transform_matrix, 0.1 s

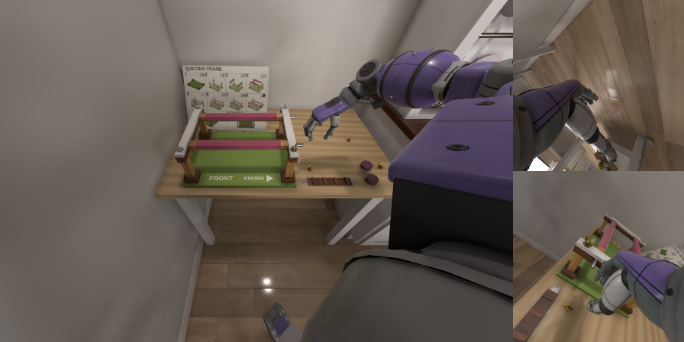R 375 -543 934, -1 1 -100, 64 77 0, 41, tips 15 19 124, 24 75 125, 6 75 125, -10 41 66. L -196 247 483, -65 -65 -40, 31 -70 64, 96, tips 15 12 123, 21 -106 124, 4 -106 125, -13 -107 122. Base. Head -40 50. Camera 139 -50 1326, 49 -42 -76, -64 -76 0
right matrix: -0.767 0.641 -0.007 0.375 0.641 0.767 0.012 -0.543 0.013 0.005 -1.000 0.934; gripper: 0.041; thumb: 0.015 0.019 0.124; index: 0.024 0.075 0.125; middle: 0.006 0.075 0.125; ring: -0.010 0.041 0.066
left matrix: 0.696 0.313 -0.646 -0.196 -0.291 -0.699 -0.653 0.247 -0.656 0.643 -0.395 0.483; gripper: 0.096; thumb: 0.015 0.012 0.123; index: 0.021 -0.106 0.124; middle: 0.004 -0.106 0.125; ring: -0.013 -0.107 0.122
base: 0.000 0.000 0.000
head: -0.700 0.868

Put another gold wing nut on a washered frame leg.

right matrix: -0.806 0.592 -0.001 0.374 0.592 0.806 -0.001 -0.548 0.001 -0.001 -1.000 0.876
left matrix: 0.696 0.312 -0.647 -0.195 -0.292 -0.700 -0.652 0.246 -0.656 0.643 -0.396 0.483
